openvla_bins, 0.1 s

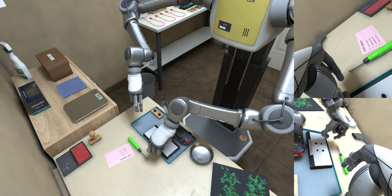R -36 17 910, 8 71 70, -5 70 -71, 95, tips 9 -5 134, 26 106 135, 7 107 136, -11 43 71. L 50 227 804, 7 71 70, 75 -50 43, 13, tips 16 -30 122, 18 -71 124, 7 -47 80, -11 -43 71. Base. Camera 777, -8 -71 -70

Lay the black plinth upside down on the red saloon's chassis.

128 128 128 128 128 128 233 128 128 128 128 128 128 128 128 128 128 128 128 142 132 125 127 127 127 31 128 128 128 128 128 128 128 128 128 128 128 128 128 128 128
